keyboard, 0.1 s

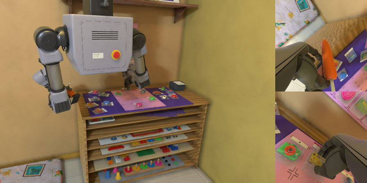R -71 561 1717, 0 100 0, -35 0 94, 26, tips 15 27 124, 22 68 125, 5 68 125, -12 43 56, -28 41 51. L -464 485 1323, 88 23 43, 30 -95 -12, 28, tips 15 -16 124, 23 -74 126, 5 -45 63, -12 -43 55, -28 -40 51. Base. Camera 1357, 1 32 95, 100 -4 0

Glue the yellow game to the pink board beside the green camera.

R> f9 x15 L> x15
